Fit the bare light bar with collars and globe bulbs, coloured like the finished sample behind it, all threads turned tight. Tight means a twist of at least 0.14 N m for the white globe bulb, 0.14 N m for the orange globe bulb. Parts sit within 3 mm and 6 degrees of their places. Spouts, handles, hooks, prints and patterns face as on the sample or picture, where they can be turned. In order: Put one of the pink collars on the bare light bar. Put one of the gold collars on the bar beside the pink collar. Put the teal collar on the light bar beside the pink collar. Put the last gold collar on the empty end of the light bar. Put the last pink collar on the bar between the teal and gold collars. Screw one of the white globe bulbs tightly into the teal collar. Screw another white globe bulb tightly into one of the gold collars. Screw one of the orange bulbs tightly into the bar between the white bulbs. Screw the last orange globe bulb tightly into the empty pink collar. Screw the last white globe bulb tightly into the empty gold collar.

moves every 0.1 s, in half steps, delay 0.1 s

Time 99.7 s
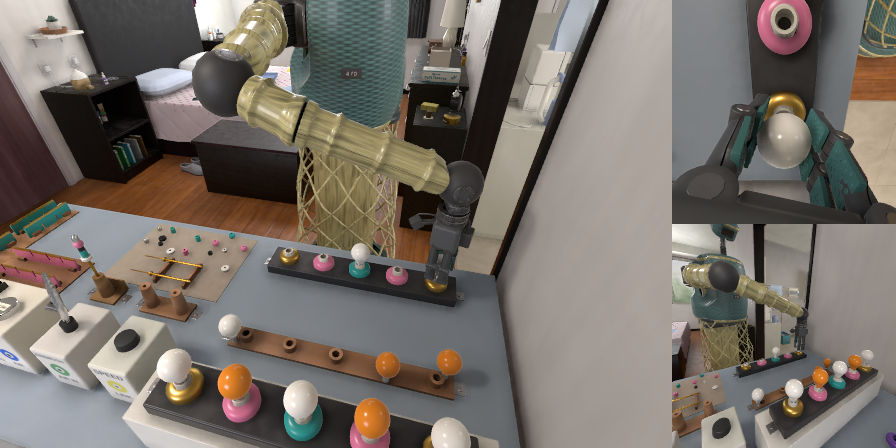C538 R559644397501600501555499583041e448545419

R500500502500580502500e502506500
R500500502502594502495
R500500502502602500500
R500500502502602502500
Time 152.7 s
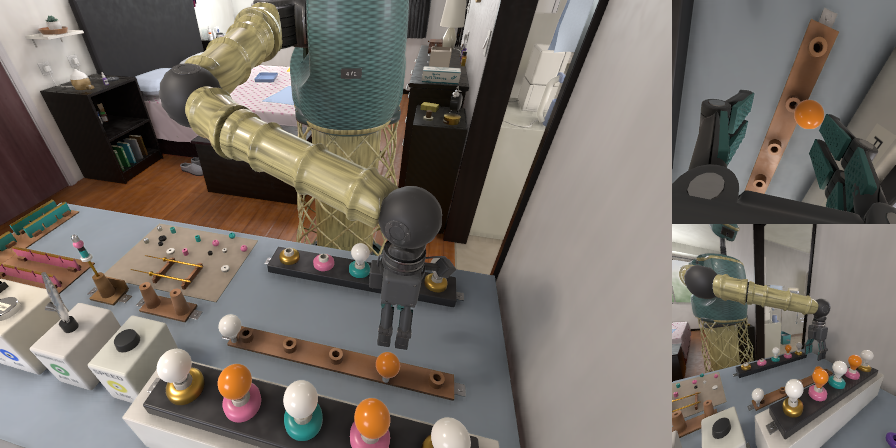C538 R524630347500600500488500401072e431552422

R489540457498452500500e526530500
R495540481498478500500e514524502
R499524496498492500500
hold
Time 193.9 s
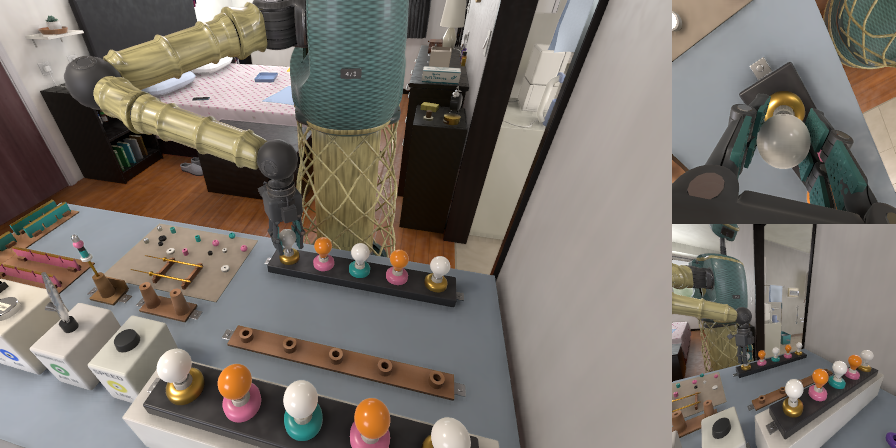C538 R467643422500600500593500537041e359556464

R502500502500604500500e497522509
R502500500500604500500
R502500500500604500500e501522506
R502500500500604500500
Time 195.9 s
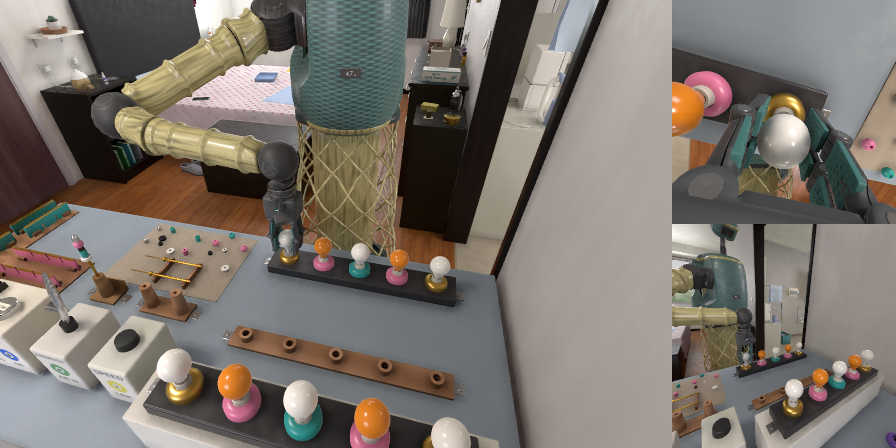C538 R467644421499600500407499536041e359579472

R502500502500534498500
hold
hold
R502500500500500500500
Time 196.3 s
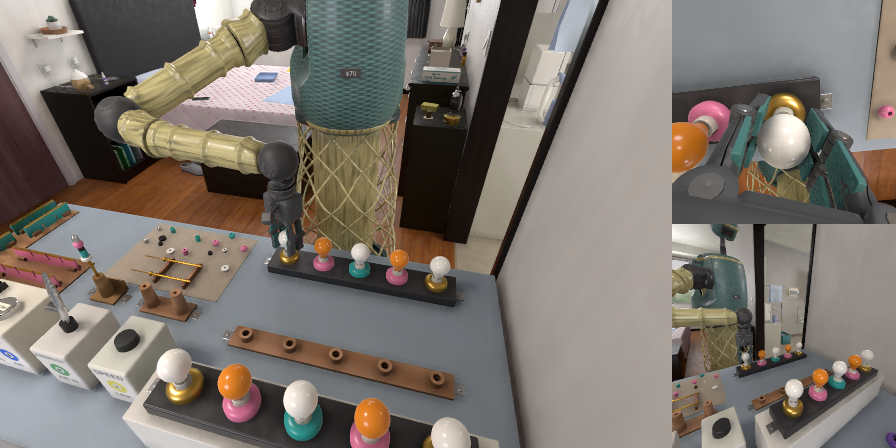C538 R467644421499600500422499562041e360581473

hold
hold
hold
R502500502500492498513
R502500502500484498500
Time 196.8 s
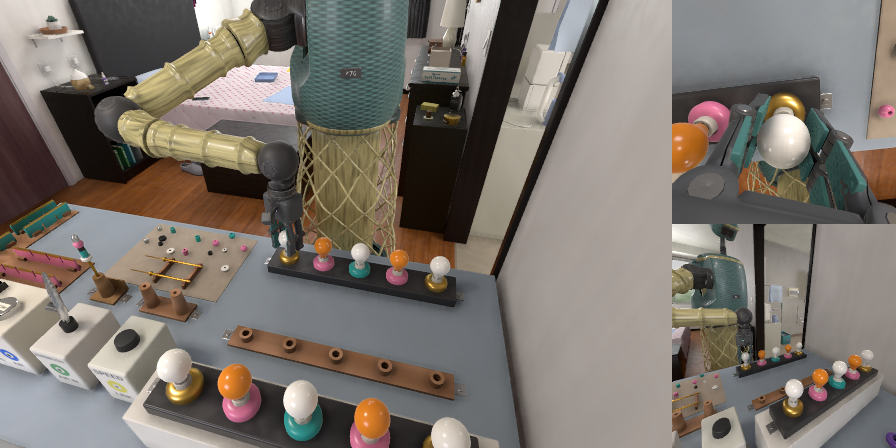C538 R467644421499600500422499562041e360581473

R502500502500462498500
R500500500498440500500e496488499
R500500500498418500500
R502498500500404500500e497480492
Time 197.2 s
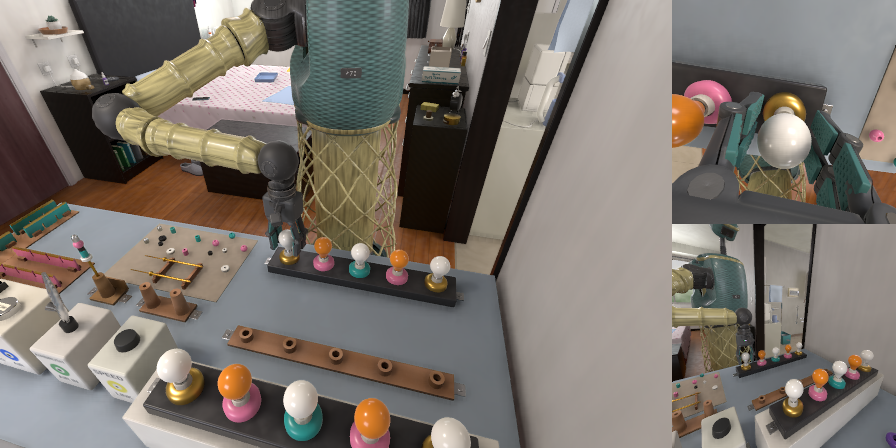C538 R467644421499600499405500532054e359579472

R502498500500400500500
R502500502500400500500e497480492
R500500502500398500500
R500500500500400500500e499480492
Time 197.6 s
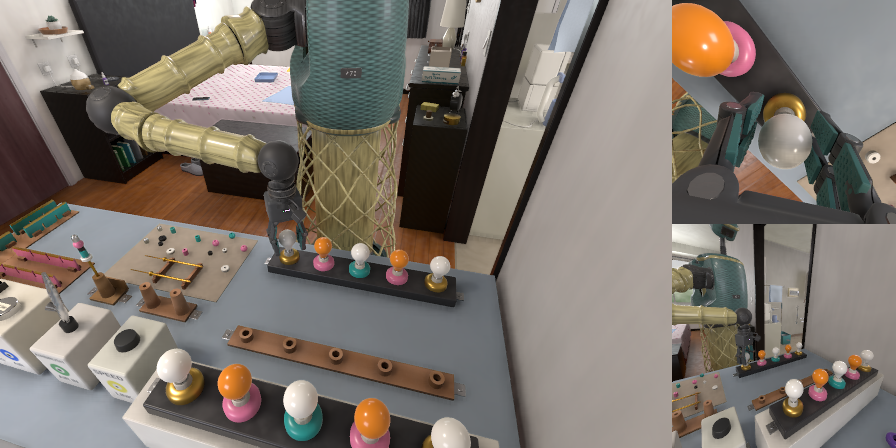C538 R467644422500600500409500458054e359575471

R500498500500400500500
R502498502500398502500e500480490
R502498500500398502500
R502500500500398500500e501482492
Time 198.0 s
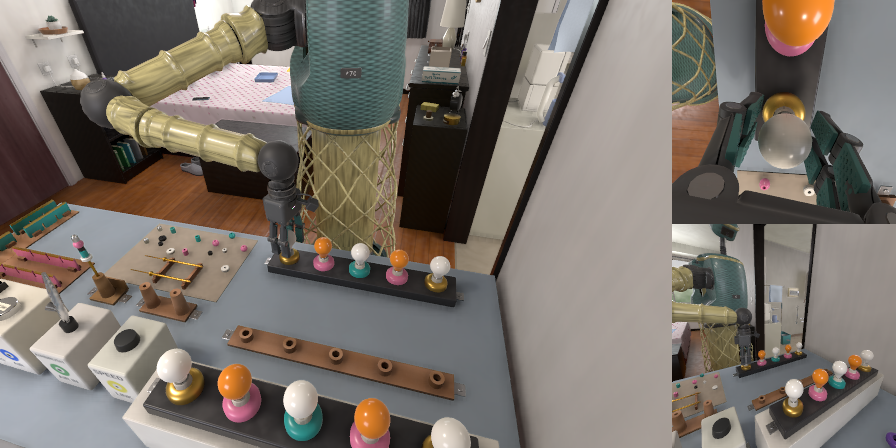C538 R467644422499600500463500407054e358570469

R500500500500400500500
R498500502500400500500e499480494
R500498502500400500500e497484496
R502498500500398500500
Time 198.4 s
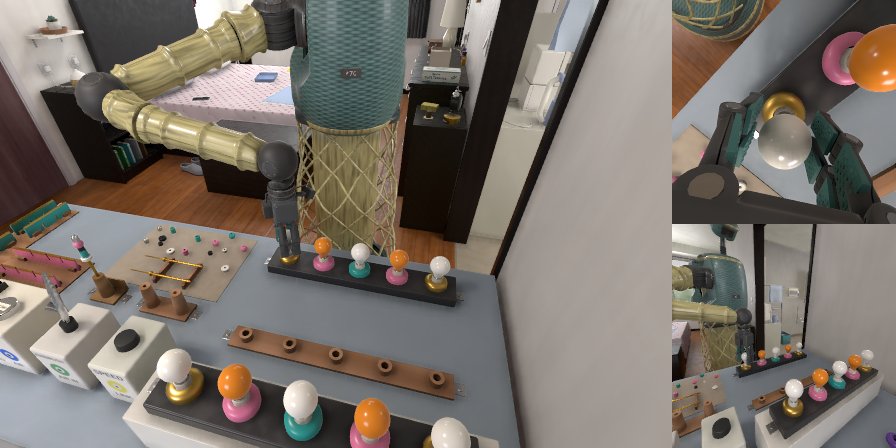C538 R467644422500600500537500407054e358565467

R502500500500398500500e501480492
R500500500500400500500
R500500502500400500500e501484494
R500498500498398500500
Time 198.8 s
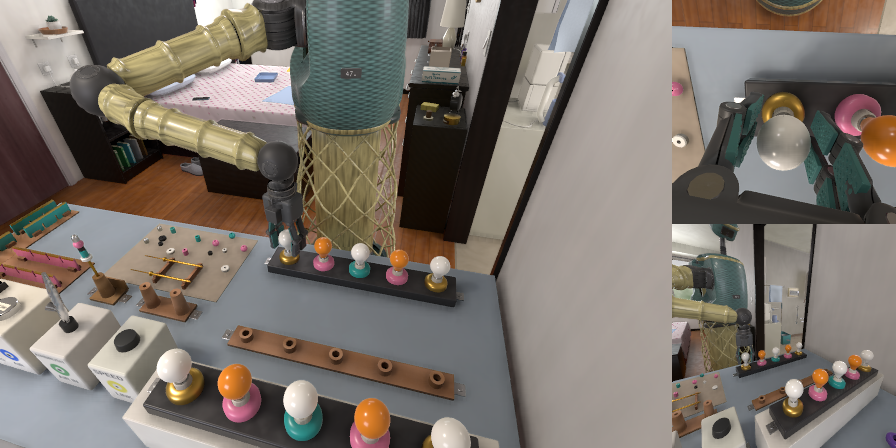C538 R467644422500600500594500467054e358560465

R502500500498398500500e503484493
R502498500500398502500
R500500502500400502500e505484491
R500500500500404500500
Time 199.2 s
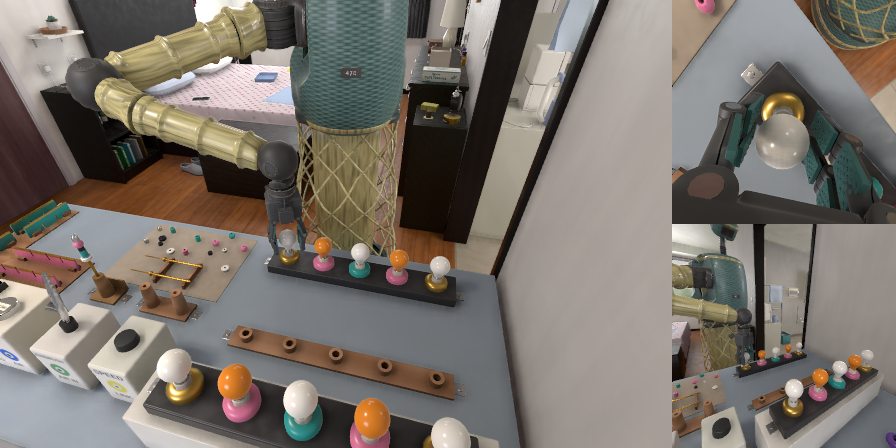C538 R467644422500600500594500533054e359557464

R500500500500418500500e501488496
R500498500500438500500
R500498500500466500500
hold
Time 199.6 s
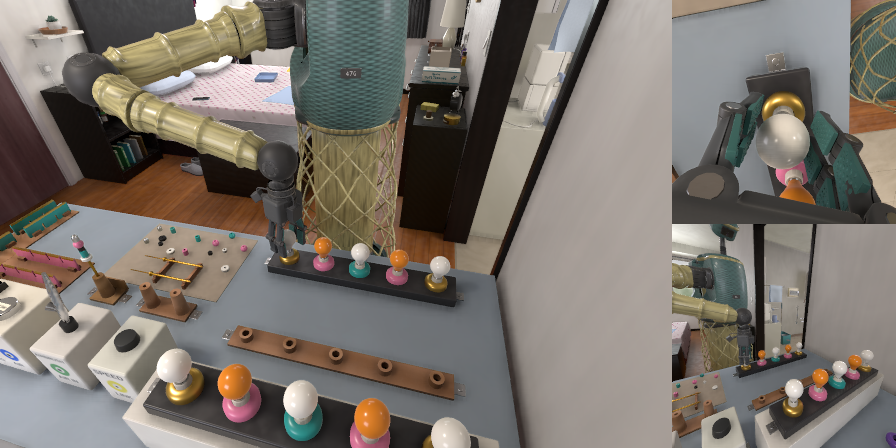C538 R467644422500600500563500577054e359554463

hold
R500500502500506500483
R502500500500516500500
R502500500500538500500e502512502
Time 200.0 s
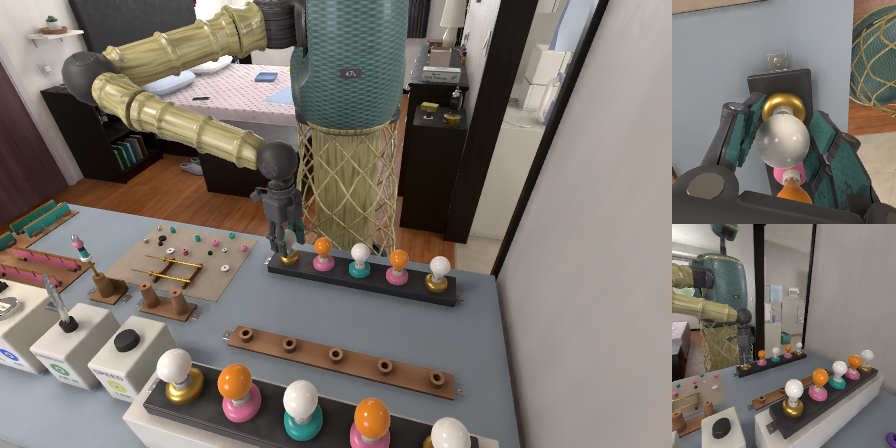C538 R467644422500600500564500577043e359553463

R502500502500560500500
R502500502500582500500e499518506
R502500502500596500495
R502500502500600500500e499520506
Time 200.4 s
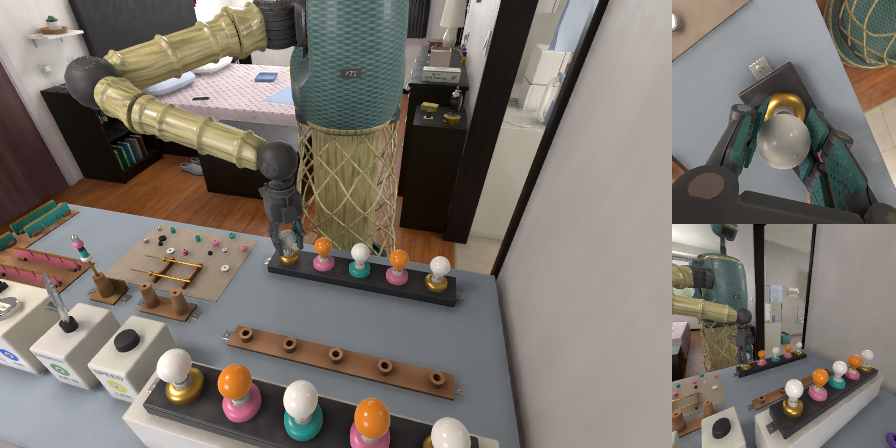C538 R467644422500600500593500537041e359556463

R502500500500602500500
R502500500500602500500e497524509
R502500500500600500500
R500500500500600498500
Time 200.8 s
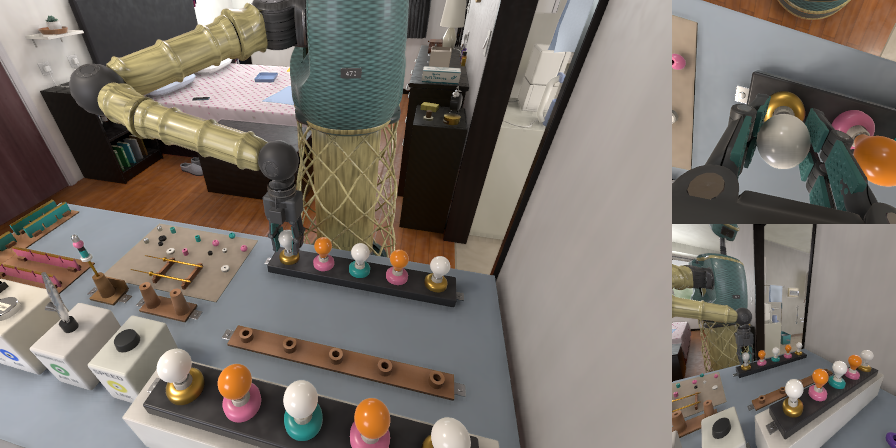C538 R467644422499600500593500462041e359560465

R500500500500602498500e498520510
R500500502500602498500
R500500502500602498500e498522510
R500500502500602498500
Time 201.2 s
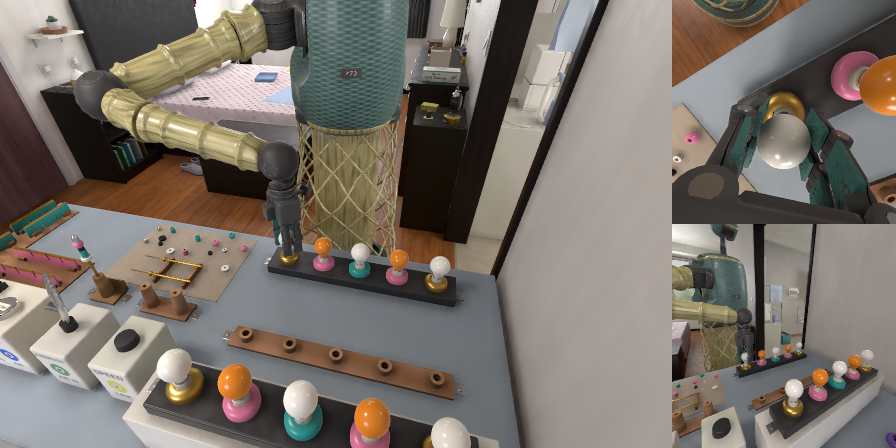C538 R467644421499600500541500409041e359564466

R500500502500600498500e498524512
R500500502500600498500
R500500502500602498500e500520510
R500500502500602498500
